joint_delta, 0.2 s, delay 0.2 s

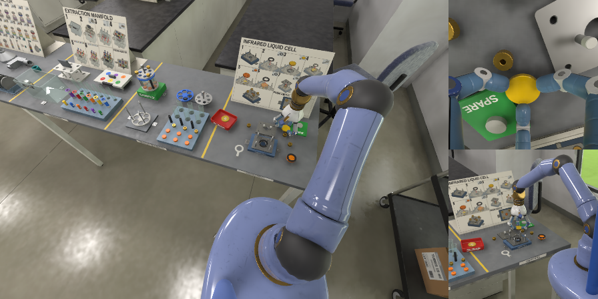R joints 17 52 22 80 -21 52 -16, 608 -33 8, -1 1 -100, 90 44 -1, 34, tips 0 -26 132, 22 12 132, -22 12 132. Torso joints 527. Base. Camera 8 164 701, 52 10 -85, 18 -98 0

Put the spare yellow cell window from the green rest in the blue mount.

R503484504497506518496485t500502499i495498498m505498498 B500500500
